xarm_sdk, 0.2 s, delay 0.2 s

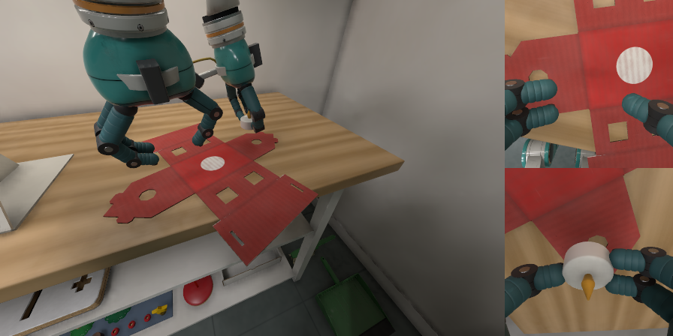R 462 -222 53, -4 -26 -96, 98 -19 1, 30, tips 0 -25 130, 12 23 130, -12 20 130. L 416 -59 68, 26 -3 -97, 2 -100 3, 51, tips 0 36 134, 12 -32 131, -12 -32 131. Base. Head -32 39. Camera 174 -45 206, 66 -41 -63, -53 -85 0
right.set_servo_cartesian([462.2, -222.0, 53.0, 179.6, 15.3, 79.0])
right.set_gripper_position(200)
right.move_thumb(0.0, -25.4, 129.6)
right.move_index(11.5, 23.0, 129.6)
right.move_middle(-11.5, 19.9, 130.2)
left.set_servo_cartesian([416.4, -59.2, 68.5, 178.2, -15.0, 1.4])
left.set_gripper_position(342)
left.move_thumb(0.0, 35.8, 133.8)
left.move_index(11.5, -32.1, 131.2)
left.move_middle(-11.5, -31.9, 131.3)
base.move(0.0, 0.0, 0.0)
head.move(-31.7, 38.9)

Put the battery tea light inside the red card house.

right.set_servo_cartesian([453.8, -152.3, 48.2, 179.6, 15.4, 84.2])
right.set_gripper_position(99)
right.move_thumb(0.0, -19.8, 127.4)
right.move_index(11.5, 15.9, 126.0)
right.move_middle(-11.5, 16.9, 129.0)
left.set_servo_cartesian([410.4, 25.1, 67.4, 174.9, -3.5, 8.9])
left.set_gripper_position(312)
left.move_thumb(0.0, 33.0, 132.2)
left.move_index(11.5, -30.9, 130.3)
left.move_middle(-11.5, -30.3, 130.7)
base.move(0.0, 0.1, 0.0)
